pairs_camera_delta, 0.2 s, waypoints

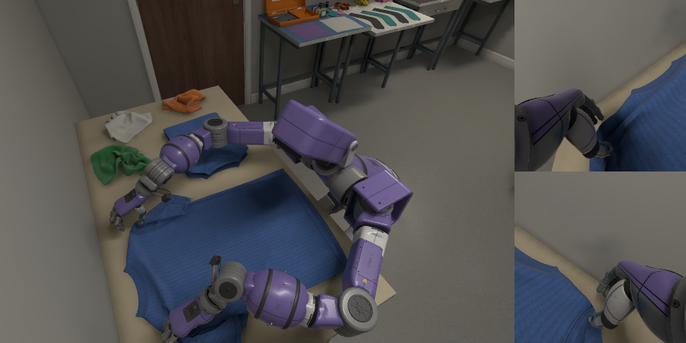R -419 176 981, -17 73 66, -86 21 -47, 40, tips 15 19 125, 21 74 125, 4 74 125, -13 75 122. L -190 408 767, -17 74 66, 86 -21 46, 44, tips 15 -18 125, 21 -76 125, 4 -77 125, -12 -77 121. Base. Camera 1697, 2 -69 -73

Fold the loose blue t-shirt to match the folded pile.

R: position x=+12 y=-24 z=-12 rotation rx=+1.1 ry=+1.1 rz=-1.1 grip=+4 thumb thumb_x=+0 thumb_y=-2 thumb_z=+0 index index_x=+0 index_y=+2 index_z=+0 middle middle_x=+0 middle_y=+2 middle_z=+0 ring ring_x=+0 ring_y=+2 ring_z=+0 | L: position x=+10 y=-20 z=-18 rotation rx=+0.8 ry=+1.1 rz=-1.0 grip=+3 thumb thumb_x=+0 thumb_y=+2 thumb_z=+0 index index_x=+0 index_y=-1 index_z=+0 middle middle_x=+0 middle_y=-1 middle_z=+0 ring ring_x=+0 ring_y=-2 ring_z=+0
